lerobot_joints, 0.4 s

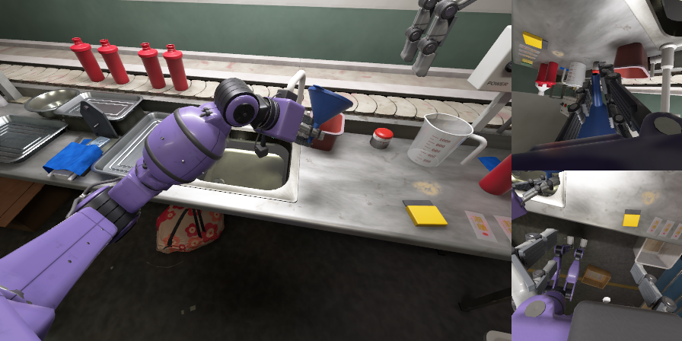R joints 153 82 -96 98 -61 101 -132, 546 -218 532, 0 0 -100, 0 -100 0, 128. L joints 68 39 -22 112 54 -66 26, 659 -51 318, 50 -67 -55, 62 72 -32, 19. Torso joints 389. Camera 194 15 648, 68 13 -73, 18 -98 0
{"right_j1.pos": 152.6, "right_j2.pos": 81.8, "right_j3.pos": -96.4, "right_j4.pos": 97.8, "right_j5.pos": -60.9, "right_j6.pos": 100.9, "right_j7.pos": -132.4, "right_grip.pos": 100, "left_j1.pos": 68.0, "left_j2.pos": 39.3, "left_j3.pos": -22.5, "left_j4.pos": 111.7, "left_j5.pos": 54.2, "left_j6.pos": -66.0, "left_j7.pos": 25.6, "left_grip.pos": 15, "t1.pos": 389.0}

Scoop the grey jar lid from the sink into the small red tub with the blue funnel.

{"right_j1.pos": 152.6, "right_j2.pos": 81.9, "right_j3.pos": -96.3, "right_j4.pos": 97.8, "right_j5.pos": -60.9, "right_j6.pos": 100.9, "right_j7.pos": -132.4, "right_grip.pos": 100, "left_j1.pos": 70.3, "left_j2.pos": 25.9, "left_j3.pos": -26.1, "left_j4.pos": 109.6, "left_j5.pos": 30.9, "left_j6.pos": -68.6, "left_j7.pos": 47.0, "left_grip.pos": 0, "t1.pos": 389.0}
